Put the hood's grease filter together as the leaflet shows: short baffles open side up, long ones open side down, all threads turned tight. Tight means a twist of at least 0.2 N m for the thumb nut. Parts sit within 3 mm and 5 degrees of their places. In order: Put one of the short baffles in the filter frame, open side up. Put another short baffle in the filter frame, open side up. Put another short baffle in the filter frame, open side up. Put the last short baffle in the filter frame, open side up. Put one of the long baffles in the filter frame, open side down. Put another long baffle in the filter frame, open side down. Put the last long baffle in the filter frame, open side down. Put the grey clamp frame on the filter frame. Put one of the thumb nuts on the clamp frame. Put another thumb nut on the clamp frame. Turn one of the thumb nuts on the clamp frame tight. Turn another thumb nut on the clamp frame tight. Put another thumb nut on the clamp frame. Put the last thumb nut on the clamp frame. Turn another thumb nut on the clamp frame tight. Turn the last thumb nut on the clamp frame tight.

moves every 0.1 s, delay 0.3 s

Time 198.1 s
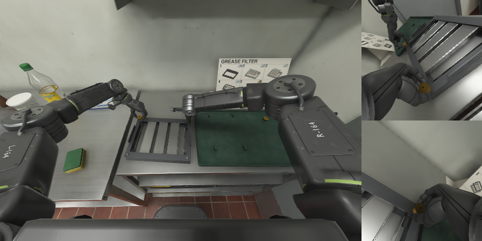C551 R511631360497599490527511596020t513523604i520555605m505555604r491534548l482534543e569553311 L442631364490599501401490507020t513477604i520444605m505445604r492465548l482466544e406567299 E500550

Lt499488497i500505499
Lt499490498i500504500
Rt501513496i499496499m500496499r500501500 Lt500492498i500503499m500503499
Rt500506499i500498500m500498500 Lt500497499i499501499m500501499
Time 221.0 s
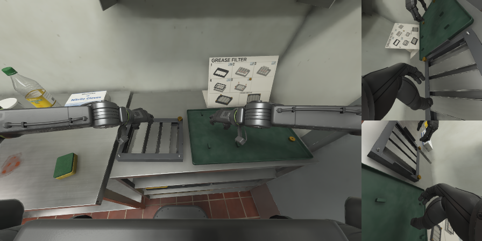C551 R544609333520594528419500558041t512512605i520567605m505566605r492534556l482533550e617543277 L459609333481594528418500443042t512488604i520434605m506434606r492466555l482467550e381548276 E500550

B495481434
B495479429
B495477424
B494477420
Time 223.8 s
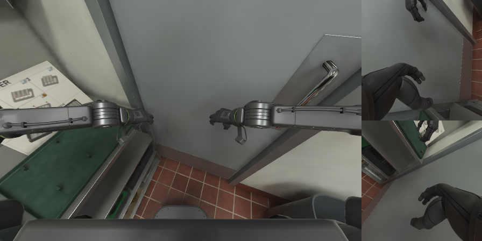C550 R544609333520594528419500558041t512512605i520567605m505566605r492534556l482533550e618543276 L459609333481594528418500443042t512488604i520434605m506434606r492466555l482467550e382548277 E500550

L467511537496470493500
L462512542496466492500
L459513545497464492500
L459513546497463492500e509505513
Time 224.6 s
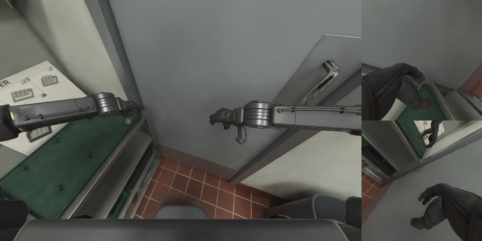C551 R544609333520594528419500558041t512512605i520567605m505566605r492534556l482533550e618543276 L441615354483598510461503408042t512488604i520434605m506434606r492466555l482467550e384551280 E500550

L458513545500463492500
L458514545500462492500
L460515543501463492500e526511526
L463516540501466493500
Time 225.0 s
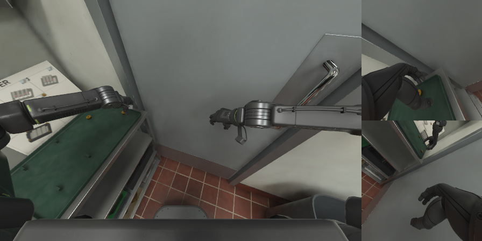C551 R544609333520594528419500558041t512512605i520567605m505566605r492534556l482533550e617543275 L429619367489599502499502400042t512488604i520434605m506434606r492466555l482467550e387553285 E500550

L471518531501474495500
L480520521501482497500
L489518511501490499500
L495516504
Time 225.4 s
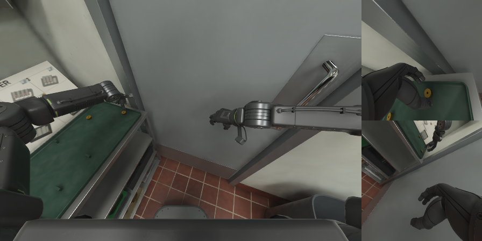C551 R544609333520594528419500558041t512512605i520567605m505566605r492534556l482533550e618543275 L417625381498600499537500407042t512488604i520434605m506434606r492466555l482467550e395557292 E500550

L498510500501498500500
hold
hold
hold
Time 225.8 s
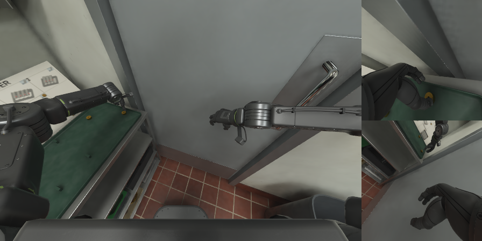C551 R544609333520594528419500558041t512512605i520567605m505566605r492534556l482533550e617543275 L413631385500600500548500412042t512488604i520434605m506434606r492466555l482467550e400561296 E500550

hold
L497503496
L494507492
L492513490
L493517491
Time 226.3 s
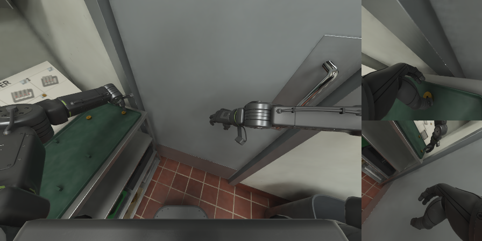C551 R544609333520594528419500558041t512512605i520567605m505566605r492534556l482533550e617543275 L413632385500600500548500412042t512488604i520434605m506434606r492466555l482467550e400562296 E500550

L495518494
L498517496
L500512498
hold
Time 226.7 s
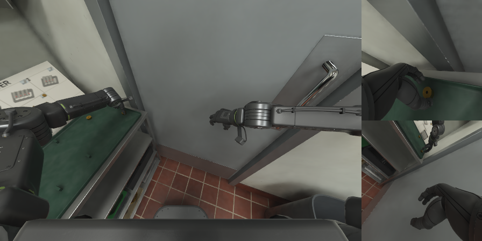C551 R544609333520594528419500558041t512512605i520567605m505566605r492534556l482533550e618543275 L411636383500600500548500412042t512488604i520434605m506434606r492466555l482467550e399564295 E500550

hold
Lt500497500i500502500m500503499
Lt500495500i500505500m500506499
hold
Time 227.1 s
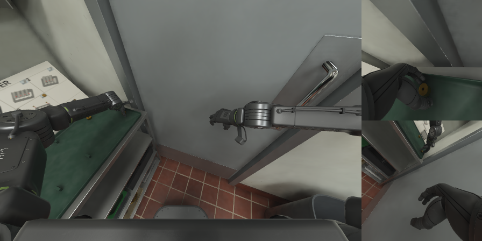C551 R544609333520594528419500558041t512512605i520567605m505566605r492534556l482533550e617543275 L411640382500600500548500412042t512488604i520434605m506434606r492466555l482467550e399566295 E500550

Lt500496500i500504500m500505500
Lt500496500i500504500m500504500
Li500504500m500504500
Lt500497500i500504500m500504500
Lt500496500i500504500m500504500
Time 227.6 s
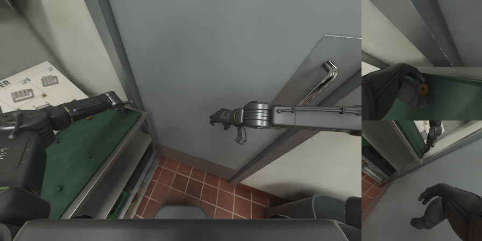C551 R544609333520594528419500558041t512512605i520567605m505566605r492534556l482533550e617543275 L411640382500600500548500412032t513484604i520439605m506439605r492466555l482467550e399566295 E500550

Li500504500m500504500
Lt500501500i500504500m500502500
Li500504500m500499500
Li500504500
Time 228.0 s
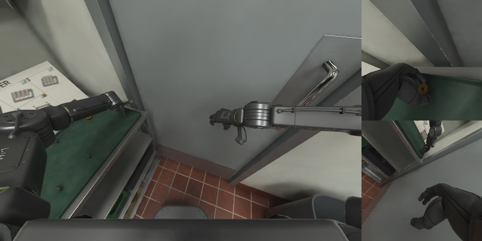C551 R544609333520594528419500558041t512512605i520567605m505566605r492534556l482533550e617543275 L411640382500600500548500412024t513481604i520443605m505444605r492466555l482467550e399566295 E500550

Lt500499500i500501500m500501500
Lt501492499i499501499m500504499r500500499
Lt501487498i499503499m500506499r500500497l500500498
Lt501491498i499503499m500503499l501500498
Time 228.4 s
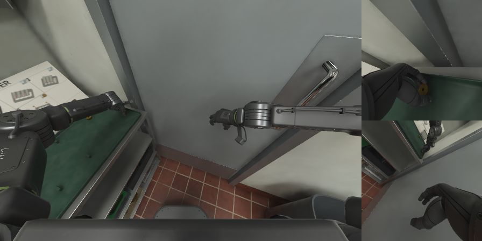C551 R544609333520594528419500558041t512512605i520567605m505566605r492534556l482533550e617543275 L411640382500600500548500412024t512482604i520447605m506444605r492466555l482467550e399566295 E500550

Lt500491498i499504499m499504498
Lt500490498i499506499m499506498r500500498l501499498
L500498499t501489497i499506498r500500498l500500498
L500493499t501487497i499507498m500507498r500500498
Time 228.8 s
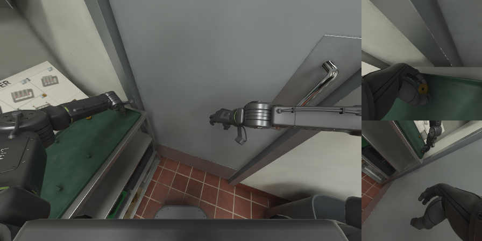C551 R544609333520594528419500558041t512512605i520567605m505566605r492534556l482533550e617543275 L411640382500600500548500412021t513479604i520447605m506445605r492466554l482467549e399566295 E500550

L500487499t501486497i499507498r500500498l500500498
L500477498r500500498e495487498
L500469497t501486496m500507497r500500498l500499498e493482497
L500463491t501485496i499508498m500508497r499499498
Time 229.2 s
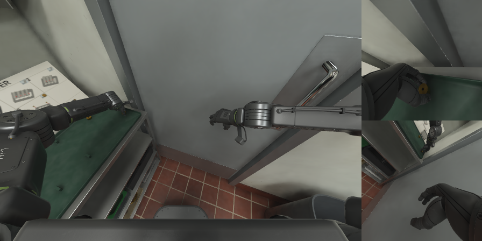C551 R544609333520594528419500558041t512512605i520567605m505566605r492534556l482533550e617543275 L411640382500600500548500412020t513479604i520447605m505446605r492466551l482467546e399566295 E500550

L500460483
L500462465t501484496i499509497l500499499
L500466449t501482495m500509496r500499499
L500471438i498509497
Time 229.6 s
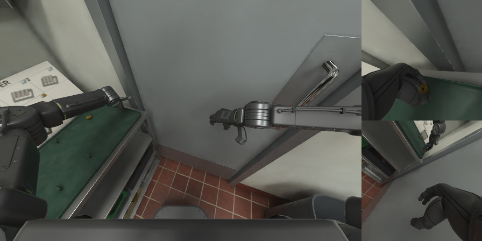C551 R544609333520594528419500558041t512512605i520567605m505566605r492534556l482533550e618543275 L411631382500600500548500412020t513479604i520447605m505446605r492466549l482466544e397561294 E500550

L500476435r500499499
L500481444
L500485456
L501491472
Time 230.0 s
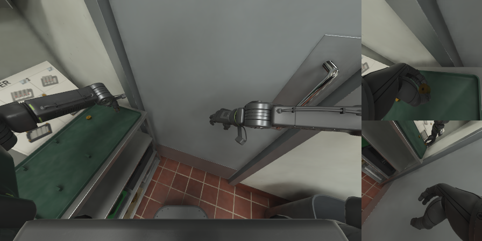C551 R544609333520594528418500558041t512512605i520567605m505566605r492534556l482533550e618543275 L411621369500600501548501412019t512479604i520448605m506446605r492465547l482465543e387556283 E500550

hold
hold
hold
hold
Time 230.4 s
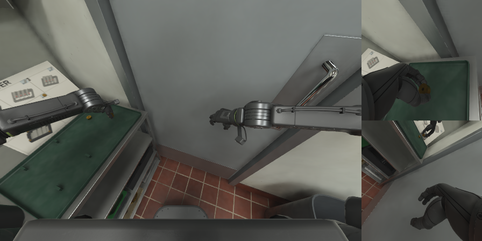C550 R544609333520594528419500558041t512512605i520567605m505566605r492534556l482533550e618543276 L411616355500600501548501412019t512479604i520448605m506446605r491464547l482465543e379554272 E500550

hold
B501501504
B502502511
B503503520
B504504529
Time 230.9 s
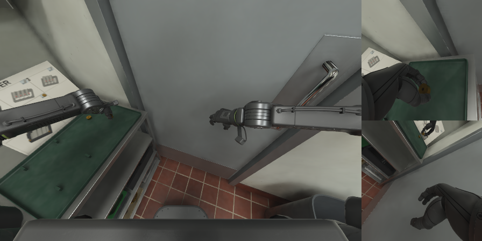C551 R544609333520594528419500558041t512512605i520567605m505566605r492534556l482533550e618543276 L411615353500600500548500412019t512479604i520448605m506446605r491464547l482465543e379554271 E500550

B505506538
B506507546
B507509553
B508510559
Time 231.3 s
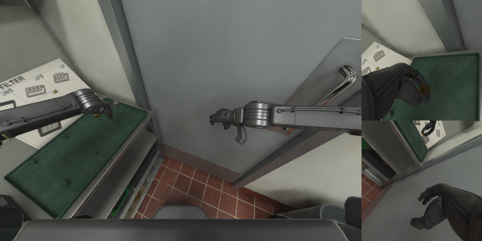C550 R544609333520594528419500558041t512512605i520567605m505566605r492534556l482533550e618543274 L411615353500600500548500412019t512479604i520448605m506446605r491464547l482465543e379554273 E500550

B509511565
B510511571
B511512576
B511513579
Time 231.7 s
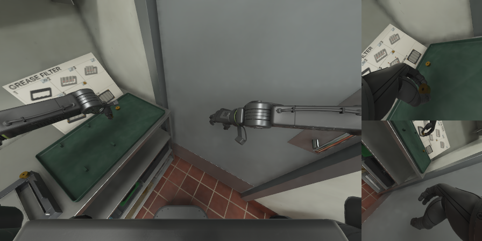C550 R544609333520594528419500558041t512512605i520567605m505566605r492534556l482533550e617543276 L410615353500600500548500412019t512479604i520448605m506446605r491464547l482465543e378554271 E500550

B511514582
B511514585
B511514586
B512514586
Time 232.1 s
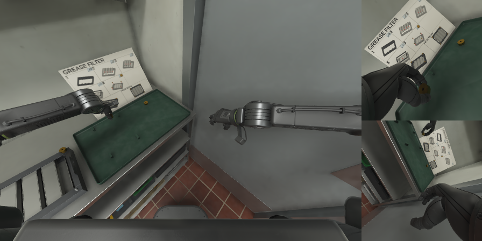C551 R544609333520594528419500558041t512512605i520567605m505566605r492534556l482533550e619543271 L410615353500600500548500412019t512479604i520448605m506446605r491464547l482465543e381554274 E500550

B512514585
B511514584
B511513582
B511513579
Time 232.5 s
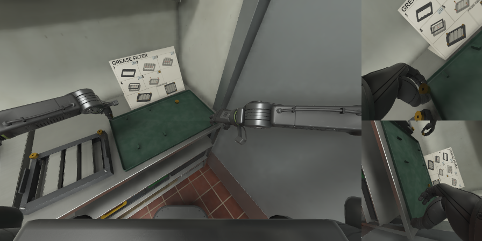C551 R544609333520594528419500558041t512512605i520567605m505566605r492534556l482533550e620543271 L411615353500600500548500412019t512479604i520448605m506446605r491464547l482465543e381554274 E500550

B510512574
B509511569
B509510564
B508509558
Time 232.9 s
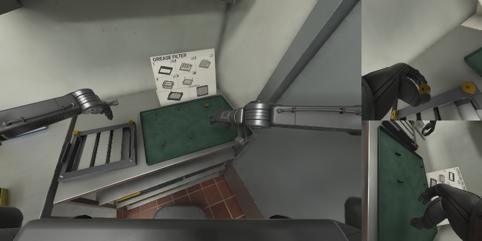C551 R544609333520594528419500558041t512512605i520567605m505566605r492534556l482533550e620543272 L411615353500600500548500412019t512479604i520448605m506446605r491464547l482465543e381554274 E500550

B507508550
B506507543
B505506535
B504504527
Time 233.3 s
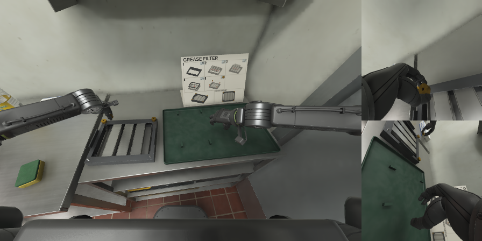C551 R544609333520594528419500558041t512512605i520567605m505566605r492534556l482533550e619543273 L411615353500600500548500412019t512479604i520448605m506446605r491464547l482465543e380554273 E500550

B503503518
B501502509
hold
hold
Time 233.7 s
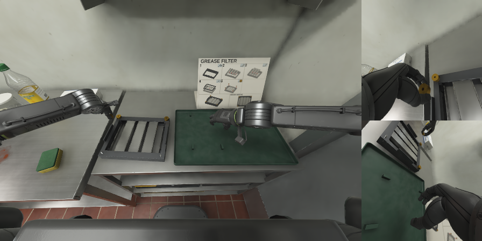C551 R544609333520594528419500558041t512512605i520567605m505566605r492534556l482533550e619543274 L411616353500600500548500412019t512479604i520448605m506446605r491464547l482465543e380554272 E500550

hold
hold
hold
hold
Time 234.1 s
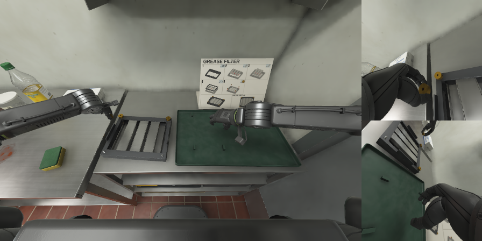C550 R544609333520594528419500558041t512512605i520567605m505566605r492534556l482533550e618543276 L411615353500600500548500412019t512479604i520448605m506446605r491464547l482465543e379554271 E500550

hold
R502500499
R508501503499501501500
R518504510498502502500e507505491
R534508519496504504500e511510484
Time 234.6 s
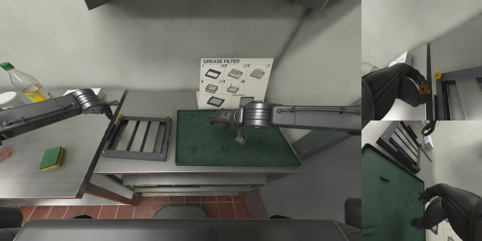C551 R544609333520594528419500558041t512512605i520567605m505566605r492534556l482533550e618543276 L411615353500600500548500412019t512479604i520448605m506446605r491464547l482465543e379554271 E500550

R549512528495506505500e511512482
R564515536493508507500e510514483
R572516541492509508500
R574516542492509508500
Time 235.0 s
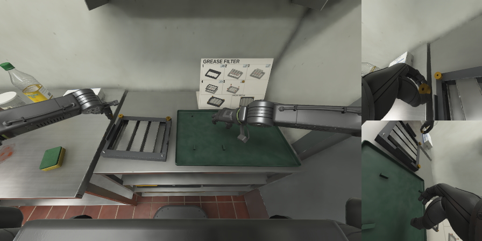C551 R548611335519595526419500559041t512512605i520567605m505566605r492534556l482533550e619544273 L411616353500600500548500412019t512479604i520448605m506446605r491464547l482465543e379554271 E500550

R574517542492509508500
R572516541493509508500
R571516541493509507500
R570517540493509507500
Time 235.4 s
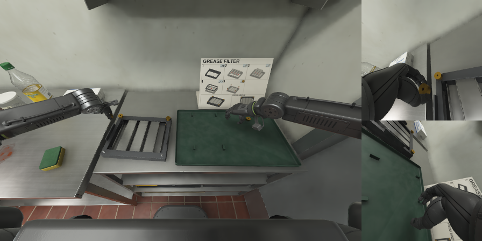C550 R568616347513598515425500566041t512512605i520567605m505566605r492534556l482533550e622548269 L411615353500600500548500412019t512479604i520448605m506446605r491464547l482465543e379554271 E500550

R568519539493508507500
R554522531494507506500
R538524521496505505500
R520522511
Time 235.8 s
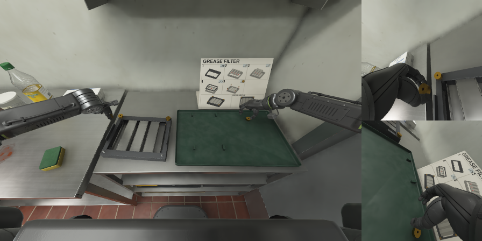C551 R588620358507600507431500572041t512512605i520567605m505566605r492534556l482533550e620553273 L411615353500600500548500412019t512479604i520448605m506446605r491464547l482465543e379554271 E500550

R508518504
R502511500
hold
hold
